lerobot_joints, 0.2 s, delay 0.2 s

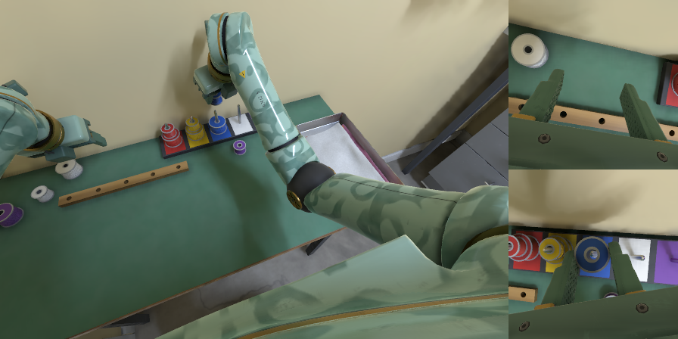R joints 48 -8 -13 89 139 124 136, 622 -95 140, 47 14 -87, 29 -96 0, 34. L joints 51 35 -39 105 71 -111 76, 584 228 119, 50 -1 -87, 0 -100 1, 63. Torso joints 302. Base. Head -20 57. Camera 146 -24 524, 51 -19 -84, -35 -94 0
{"right_j1.pos": 48.0, "right_j2.pos": -8.3, "right_j3.pos": -12.6, "right_j4.pos": 89.4, "right_j5.pos": 138.7, "right_j6.pos": 124.2, "right_j7.pos": 136.3, "right_grip.pos": 31, "left_j1.pos": 51.0, "left_j2.pos": 34.7, "left_j3.pos": -39.2, "left_j4.pos": 104.6, "left_j5.pos": 70.7, "left_j6.pos": -110.8, "left_j7.pos": 76.3, "left_grip.pos": 57, "t1.pos": 302.2, "forward.pos": 0.0, "left.pos": 0.0, "turn_left.pos": 0.0, "pan.pos": -20.2, "tilt.pos": 57.3}

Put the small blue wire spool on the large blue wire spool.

{"right_j1.pos": 48.3, "right_j2.pos": -9.2, "right_j3.pos": -12.6, "right_j4.pos": 88.5, "right_j5.pos": 138.7, "right_j6.pos": 123.0, "right_j7.pos": 136.4, "right_grip.pos": 22, "left_j1.pos": 51.0, "left_j2.pos": 34.7, "left_j3.pos": -39.2, "left_j4.pos": 104.6, "left_j5.pos": 70.7, "left_j6.pos": -110.7, "left_j7.pos": 76.2, "left_grip.pos": 57, "t1.pos": 302.2, "forward.pos": 0.1, "left.pos": 0.2, "turn_left.pos": 0.0, "pan.pos": -20.3, "tilt.pos": 57.3}
